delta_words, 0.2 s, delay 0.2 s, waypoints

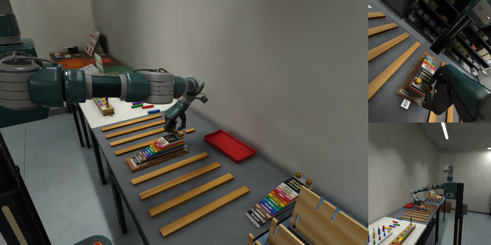R -37 514 863, 0 100 -1, -86 0 -52, 11, tips 17 28 106, 17 66 108, 6 43 74, -10 40 66, -21 40 59. Base. Camera 598, 0 47 88, 100 0 0

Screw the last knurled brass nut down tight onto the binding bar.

R left 2 away 1 ccw 44 open 1t500500500i500501501m500501500r500500500l500499501 B500501500
